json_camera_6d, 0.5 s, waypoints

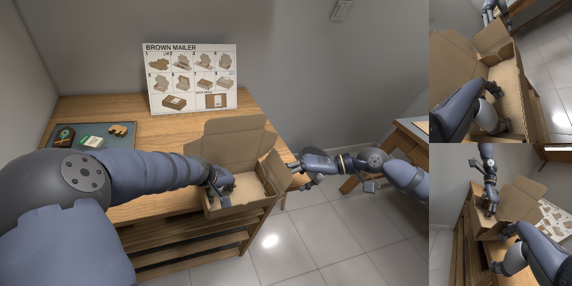R 261 130 679, -44 65 62, -85 -52 -6, 52, tips 15 13 125, 24 81 125, 6 81 125, -10 41 66, -21 39 60. L 17 170 675, -12 71 70, -76 39 -52, 51, tips 15 -14 124, 24 -77 125, 6 -81 125, -9 -40 66, -22 -39 60. Base. Camera 1437, 11 -71 -70
{"right": {"position": [0.261, 0.130, 0.679], "rotation": [-0.277, 0.556, -0.783, -0.855, -0.515, -0.063], "gripper": 0.052, "thumb": [0.015, 0.013, 0.125], "index": [0.024, 0.081, 0.125], "middle": [0.006, 0.081, 0.125], "ring": [-0.010, 0.041, 0.066], "little": [-0.021, 0.039, 0.060]}, "left": {"position": [0.017, 0.170, 0.675], "rotation": [0.637, 0.592, -0.493, -0.762, 0.388, -0.518], "gripper": 0.051, "thumb": [0.015, -0.014, 0.124], "index": [0.024, -0.077, 0.125], "middle": [0.006, -0.081, 0.125], "ring": [-0.009, -0.040, 0.066], "little": [-0.022, -0.039, 0.060]}, "base": [0.000, 0.000, 0.000]}

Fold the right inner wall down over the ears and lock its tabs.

{"right": {"position": [0.251, 0.112, 0.683], "rotation": [0.225, 0.682, -0.696, -0.749, -0.337, -0.571], "gripper": 0.052, "thumb": [0.015, 0.014, 0.124], "index": [0.024, 0.081, 0.125], "middle": [0.007, 0.080, 0.125], "ring": [-0.010, 0.041, 0.066], "little": [-0.021, 0.039, 0.060]}, "left": {"position": [0.015, 0.177, 0.679], "rotation": [0.633, 0.590, -0.501, -0.764, 0.370, -0.529], "gripper": 0.055, "thumb": [0.016, -0.013, 0.124], "index": [0.023, -0.077, 0.125], "middle": [0.006, -0.087, 0.127], "ring": [-0.010, -0.040, 0.066], "little": [-0.021, -0.040, 0.059]}, "base": [0.000, 0.000, 0.000]}
